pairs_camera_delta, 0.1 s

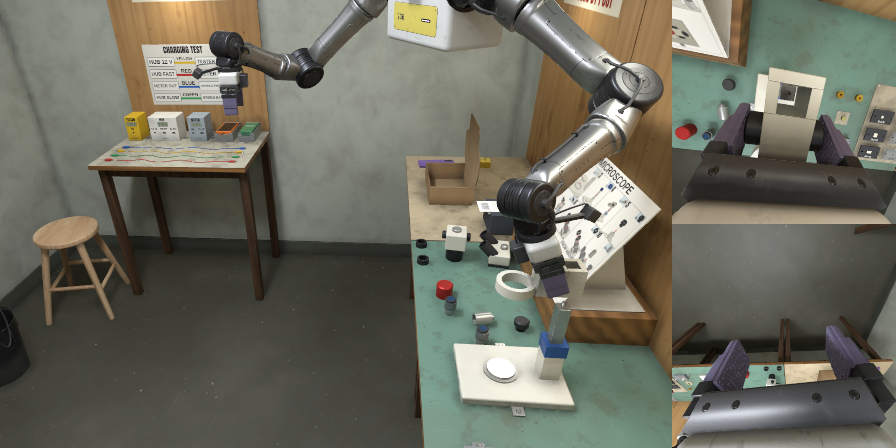R -303 -351 1432, 2 88 48, -3 -48 88, 94. L 405 98 910, 43 81 41, -10 49 -87, 76. Base. Camera 1587, -3 -87 -49

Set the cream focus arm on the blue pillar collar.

R: position x=+0 y=+0 z=+0 | L: position x=+0 y=+11 z=+0 rotation rx=-0.2 ry=+0.1 rz=+0.0 grip=-10 | base forward=+0 left=+0 turn_left=+0.0
